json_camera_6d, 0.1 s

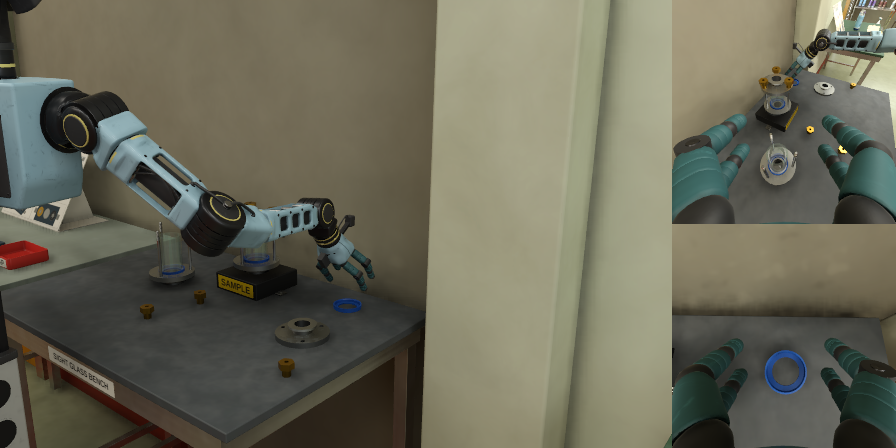R 32 124 1567, 36 67 65, 78 16 -60, 84, tips 19 -50 131, 19 50 131, -19 50 131, -19 -50 131. L -495 -156 1666, 85 53 -5, -22 26 -94, 78, tips 18 47 131, 19 -47 131, -19 -47 131, -19 47 131. Base. Camera 617, 0 -96 -27
{"right": {"position": [0.032, 0.124, 1.567], "rotation": [0.508, -0.722, 0.469, 0.784, 0.163, -0.599], "gripper": 0.084, "thumb": [0.019, -0.050, 0.131], "index": [0.019, 0.050, 0.131], "middle": [-0.019, 0.050, 0.131], "ring": [-0.019, -0.050, 0.131]}, "left": {"position": [-0.495, -0.156, 1.666], "rotation": [0.484, -0.809, -0.332, -0.216, 0.257, -0.942], "gripper": 0.078, "thumb": [0.018, 0.047, 0.131], "index": [0.019, -0.047, 0.131], "middle": [-0.019, -0.047, 0.131], "ring": [-0.019, 0.047, 0.131]}, "base": [0.000, 0.000, 0.000]}

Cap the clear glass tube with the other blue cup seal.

{"right": {"position": [0.033, 0.136, 1.570], "rotation": [0.508, -0.723, 0.469, 0.784, 0.163, -0.599], "gripper": 0.084, "thumb": [0.019, -0.049, 0.131], "index": [0.019, 0.050, 0.131], "middle": [-0.019, 0.051, 0.132], "ring": [-0.019, -0.050, 0.131]}, "left": {"position": [-0.495, -0.156, 1.666], "rotation": [0.484, -0.810, -0.332, -0.216, 0.257, -0.942], "gripper": 0.078, "thumb": [0.018, 0.047, 0.131], "index": [0.019, -0.047, 0.131], "middle": [-0.019, -0.048, 0.131], "ring": [-0.019, 0.048, 0.131]}, "base": [0.000, 0.000, 0.000]}
